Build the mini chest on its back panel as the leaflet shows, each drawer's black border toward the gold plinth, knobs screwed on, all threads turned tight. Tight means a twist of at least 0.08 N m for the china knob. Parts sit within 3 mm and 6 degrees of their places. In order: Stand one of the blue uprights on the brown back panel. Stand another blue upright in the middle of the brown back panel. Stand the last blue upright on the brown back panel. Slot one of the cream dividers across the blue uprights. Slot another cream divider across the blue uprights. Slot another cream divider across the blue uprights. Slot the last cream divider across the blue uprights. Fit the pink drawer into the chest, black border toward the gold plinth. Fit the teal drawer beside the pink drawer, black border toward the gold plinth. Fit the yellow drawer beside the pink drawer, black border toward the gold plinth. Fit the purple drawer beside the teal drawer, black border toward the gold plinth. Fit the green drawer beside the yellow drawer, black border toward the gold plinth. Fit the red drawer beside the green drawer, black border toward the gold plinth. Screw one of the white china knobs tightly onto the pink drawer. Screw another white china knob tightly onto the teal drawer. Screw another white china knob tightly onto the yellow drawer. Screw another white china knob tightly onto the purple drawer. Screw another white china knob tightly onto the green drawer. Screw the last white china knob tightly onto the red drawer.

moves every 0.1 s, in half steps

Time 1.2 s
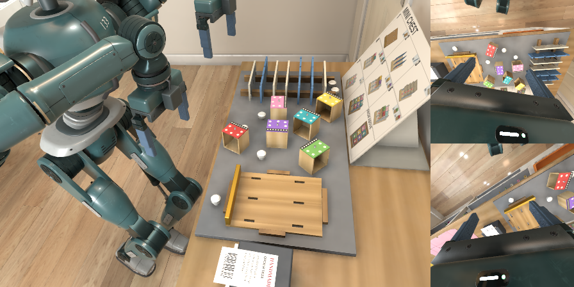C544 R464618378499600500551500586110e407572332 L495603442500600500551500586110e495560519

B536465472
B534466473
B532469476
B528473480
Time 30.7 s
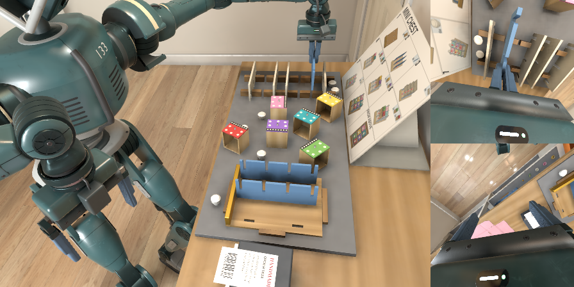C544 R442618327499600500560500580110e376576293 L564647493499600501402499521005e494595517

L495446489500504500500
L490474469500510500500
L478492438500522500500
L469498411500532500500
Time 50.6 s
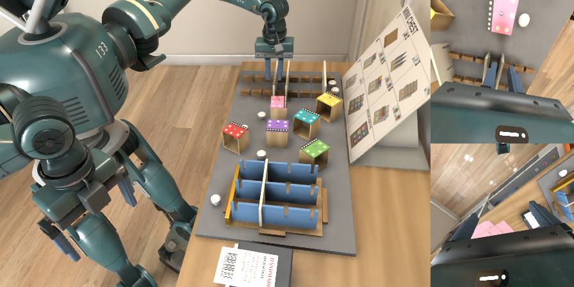C544 R442618327499600500560500580110e376576293 L531654484499600500402499522024e474588530

L510502551
L505500526
hold
hold
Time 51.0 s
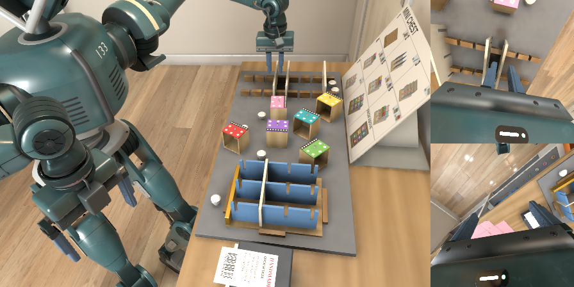C544 R442618327499600500560500580110e376576293 L533654491500600501402499522024e471587531

hold
hold
hold
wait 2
L500508502
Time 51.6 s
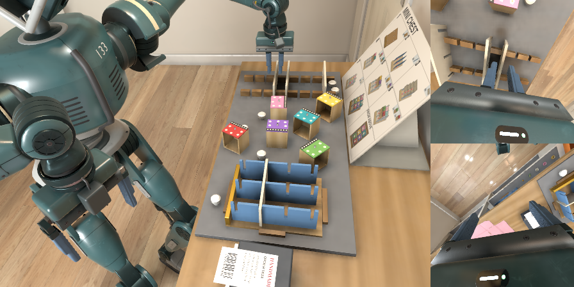C544 R442618327499600500560500580110e376576293 L533654491500600501402499522024e471587531

L501520504502498500500
L500536502
L500548500
L500542500
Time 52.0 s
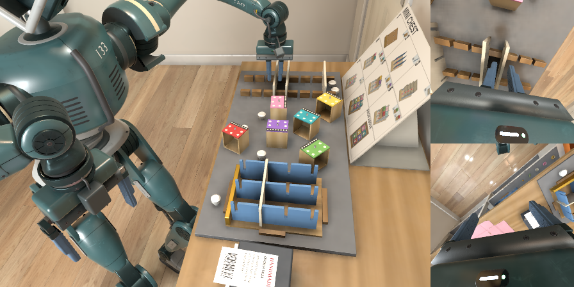C544 R442618327499600500560500580110e376576293 L533662492499600502402499521024e473587530

L500526500
hold
L500502500
L500500500500500500476
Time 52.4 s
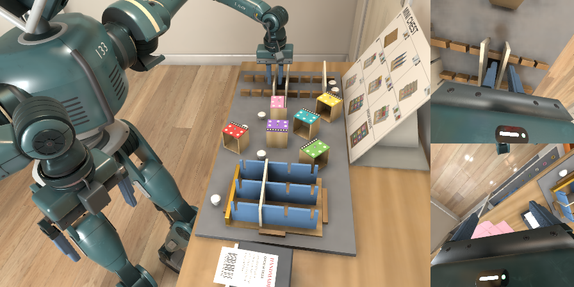C544 R442618327499600500560500580110e376576293 L533664492500600502402499521023e474587530

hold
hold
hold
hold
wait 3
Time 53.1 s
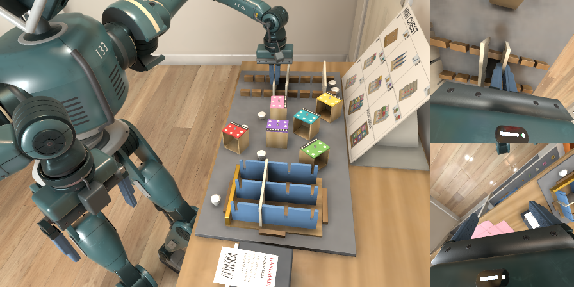C544 R442618327499600500560500580110e376576293 L533664492500600502402499521005e474587530

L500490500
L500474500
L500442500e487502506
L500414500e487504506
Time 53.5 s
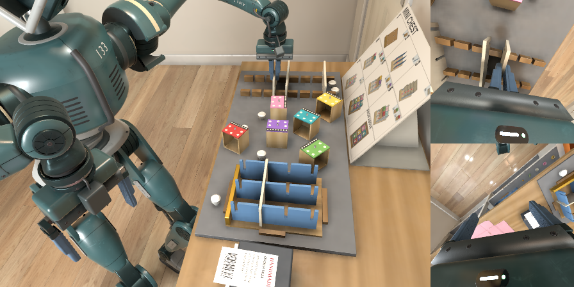C544 R442618327499600500560500580110e376576293 L533658492500600502402499521006e472587531

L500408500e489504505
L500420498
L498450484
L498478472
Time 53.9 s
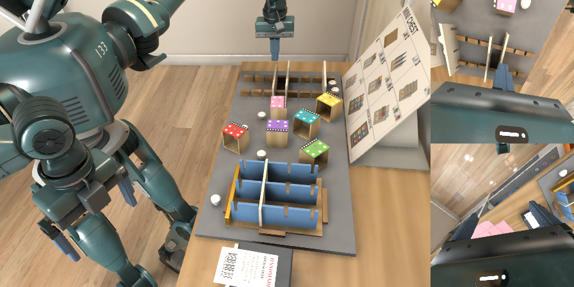C544 R442618327499600500560500580110e376576293 L533641491500600502402500521000e471588531

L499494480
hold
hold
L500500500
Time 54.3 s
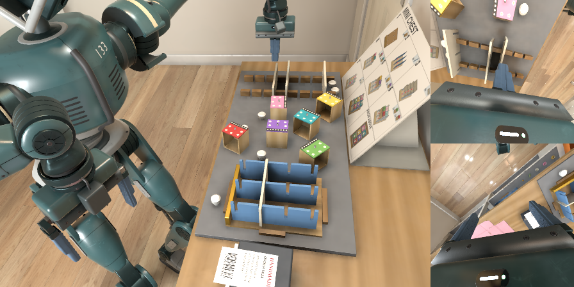C544 R442618327499600500560500580110e376576293 L533641488500600502402499521000e473588531

hold
hold
L500504500500500500524
L500512500
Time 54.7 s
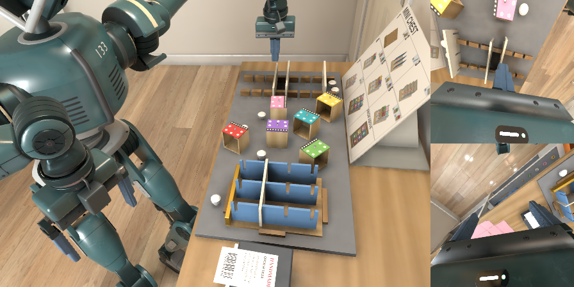C544 R442618327499600500560500580110e376576293 L533641488500600502402499521000e473588531

L498528500
L498544500
L498550500
L498546500
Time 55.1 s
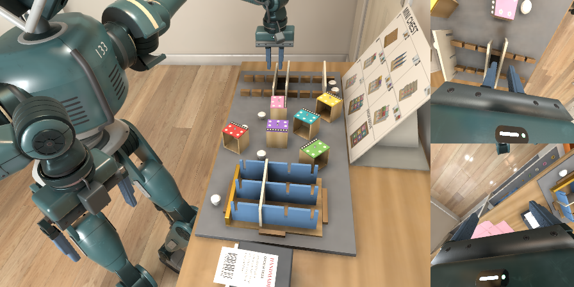C544 R442618327499600500560500580110e376576293 L532649488499600502402499521024e473588531

L498532500
L500518500
hold
L500502500
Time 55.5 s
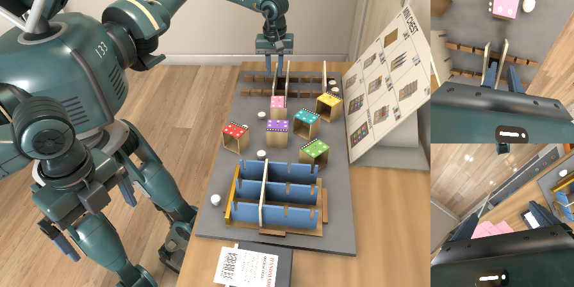C544 R442618327499600500560500580110e376576293 L532654488500600502402499521024e473587530

hold
hold
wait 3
L500508500498502500500
L500518502
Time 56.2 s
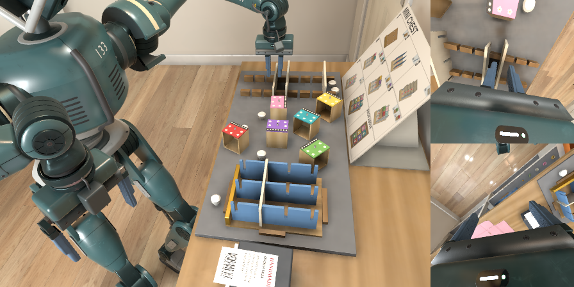C544 R442618327499600500560500580110e376576293 L532655488500600501402499522024e473587530

L500536502
L500548500
L500540498
L500524500
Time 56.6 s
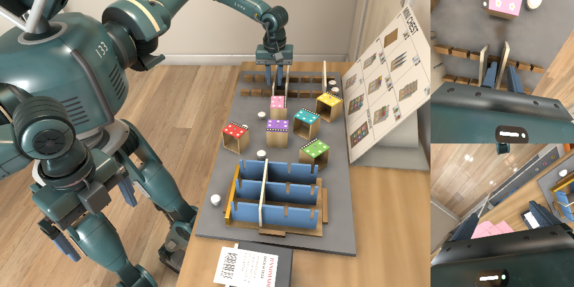C544 R442618327499600500560500580110e376576293 L532664488499600501402499522024e475587530

L500510500
hold
hold
L500500500500500500476
hold
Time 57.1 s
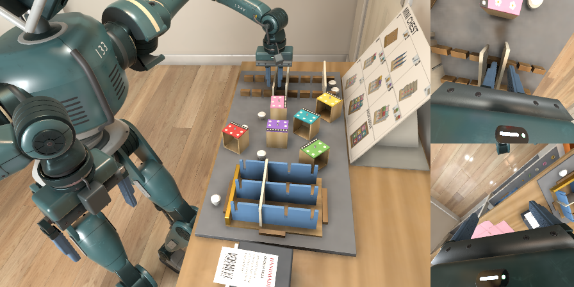C544 R442618327499600500560500580110e376576293 L532664488500600501402499522021e475587530

hold
hold
hold
hold
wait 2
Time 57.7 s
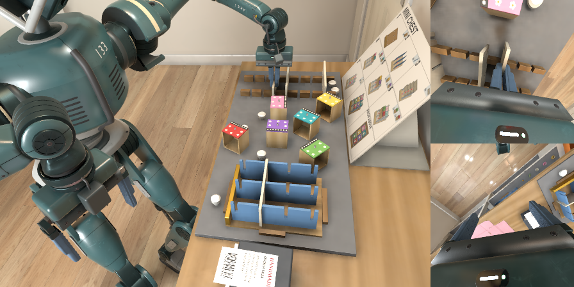C544 R442618327499600500560500580110e376576293 L532664488500600501402499522005e475587530

L500490500
L500474500
L500444500e485506508
L500418500
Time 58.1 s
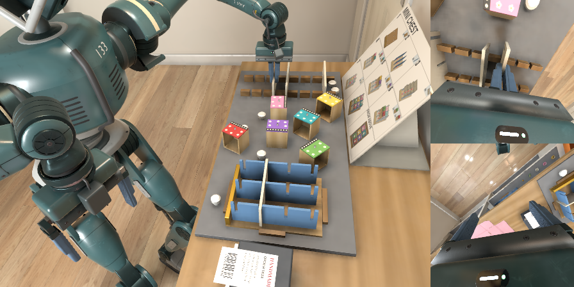C544 R442618327499600500560500580110e376576293 L532658488500600501402499522005e473588530

L500410500
L498418498
L498446488
L498474472
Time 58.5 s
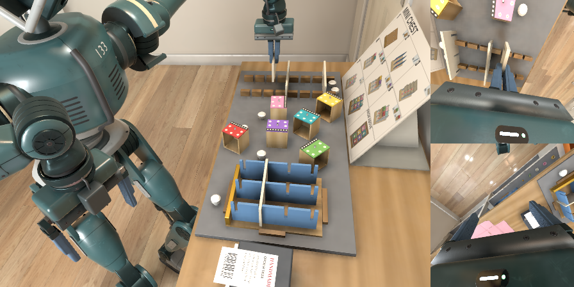C544 R442618327499600500560500580110e376576293 L532641487500600501402500522005e472588531

L496492438
L494498408
L492500388
L493500378498500500500
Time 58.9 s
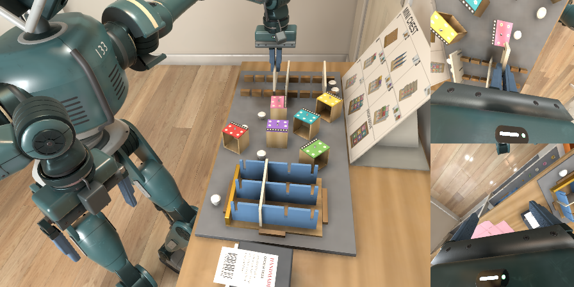C544 R442618327499600500560500580110e376576293 L531640469500600501402499522005e483590525

L492500374
L490500374
L490500376
L492500376e575518410
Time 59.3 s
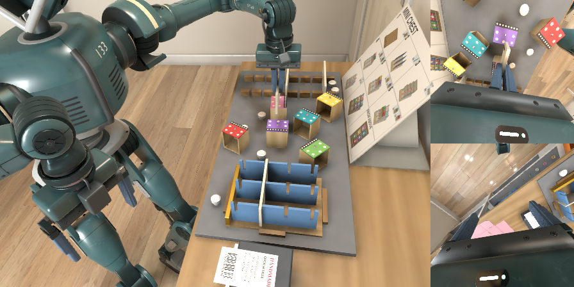C544 R442618327499600500560500580110e376576293 L529640442500600501402500522005e502597509

L490500374e568514401
L490498374
L490500376
L492498376
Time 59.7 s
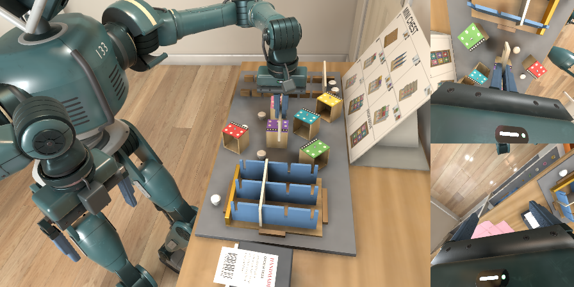C544 R442618327499600500560500580110e376576293 L528641418500600501402499522005e515600486

L492498376
L490500376
L490504376
L493504380
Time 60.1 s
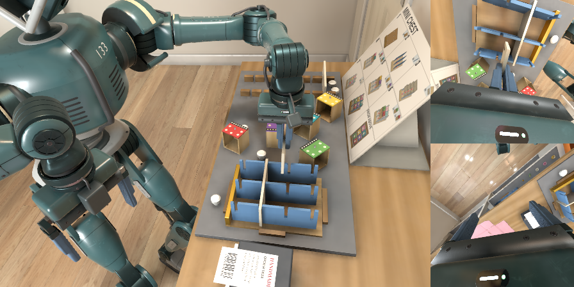C544 R442618327499600500560500580110e376576293 L526641387499600501402499522005e520601459

L495508396498500498500
L496510418
L498512452
L499512478
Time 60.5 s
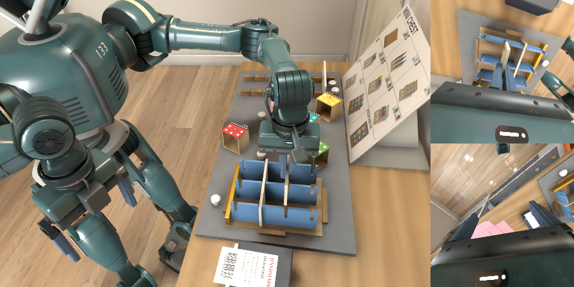C544 R442618327499600500560500580110e376576293 L525642370500600500402500522005e517601442

L501512494
L502510500
hold
L500502502
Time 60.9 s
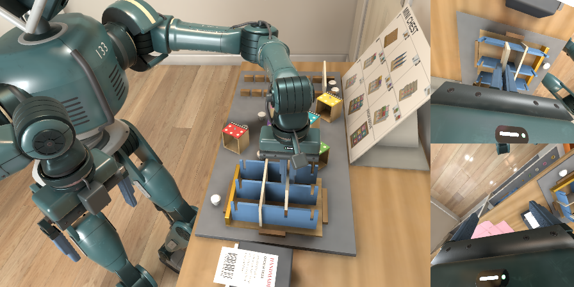C544 R442618327499600500560500580110e376576293 L525645368500600500402500522005e517602441

L500502500
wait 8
L500498500
hold
hold
hold
L500502500
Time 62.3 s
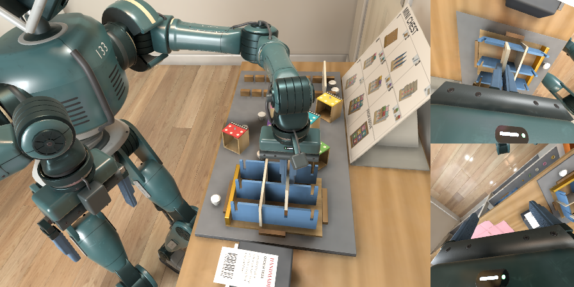C544 R442618327499600500560500580110e376576293 L525645368500600500402500522005e517602441

L500506500500498500500
L500510502
L500514502
L500524500
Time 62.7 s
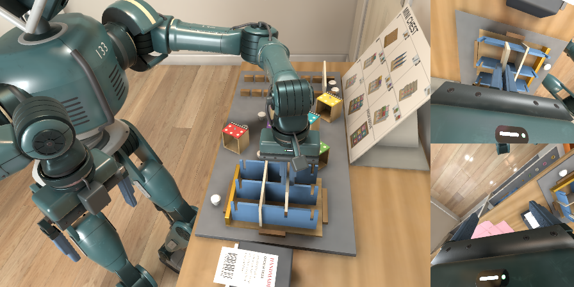C544 R442618327499600500560500580110e376576293 L525647368500600500402500521005e517603442

L500534500
L500534500
L500528502
L500520500
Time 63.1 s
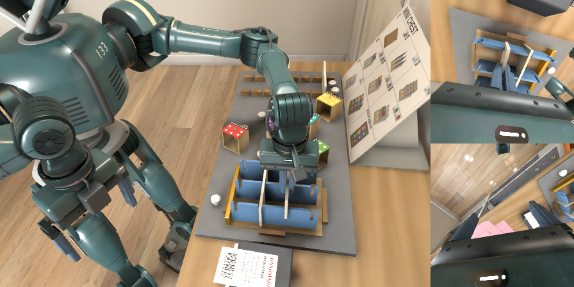C544 R442618327499600500560500580110e376576293 L525654368500600500402500521005e517606442

L500516500
L500512500
hold
L500502500
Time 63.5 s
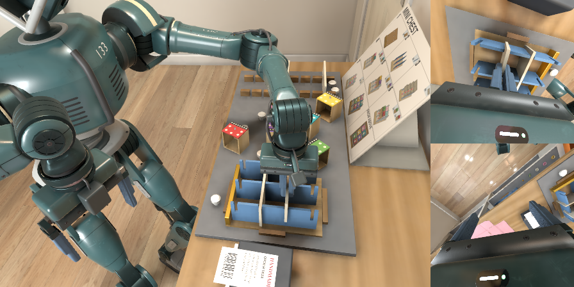C544 R442618327499600500560500580110e376576293 L525656368500600500402500521005e517607442

hold
hold
hold
L500504500
L500512500
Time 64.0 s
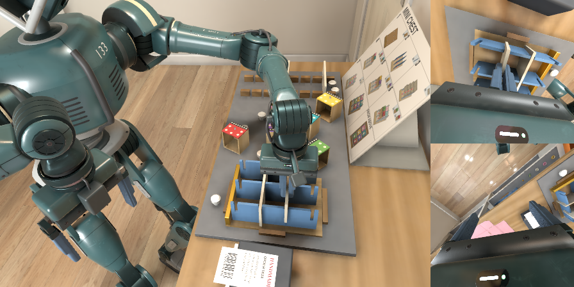C544 R442618327499600500560500580110e376576293 L525657368500600500402500521005e517607442

L500524500
L500532500
L500528500
L500516500500500500519
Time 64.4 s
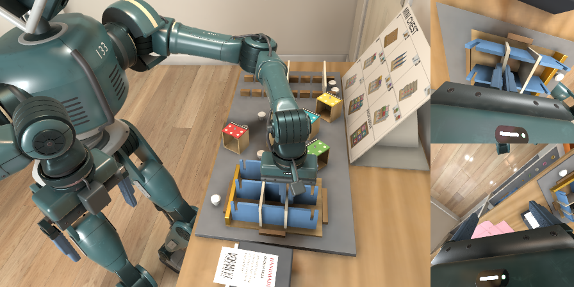C544 R442618327499600500560500580110e376576293 L525663369500600500402500521006e516610442

L500506500
hold
hold
hold
hold
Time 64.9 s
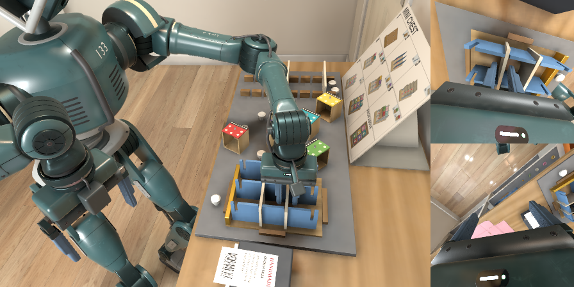C544 R442618327499600500560500580110e376576293 L525664369500600500402500521024e516610442

L500488500
L500474500
L500454500
L501442504
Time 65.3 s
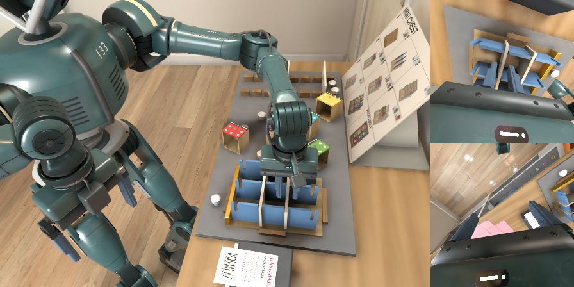C544 R442618327499600500560500580110e376576293 L525656369500600500402500521024e517608442

L502458518
L506480535
L512494565
L516500595
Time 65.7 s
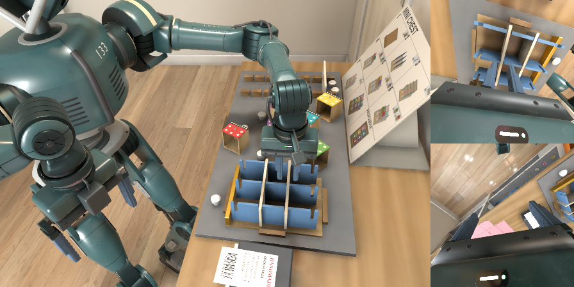C544 R442618327499600501560500580110e376576293 L527652379500600500402500521024e519605450

L517504615
L517504621
L519502623
L519502623
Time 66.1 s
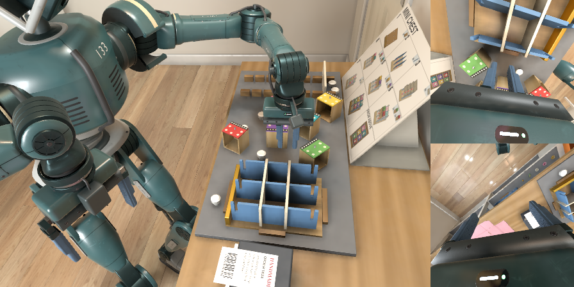C544 R442618327499600501560500580110e376576293 L530652402500600499402501521024e517605476

L520504625
L520504625
L520502623
L520502623
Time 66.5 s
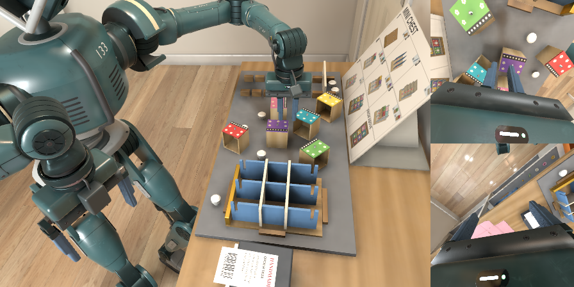C544 R442618327499600501560500580110e376576293 L534653433500600500402500521024e508602500

L520502623502500500500
L520504625
L520504623
L521502622
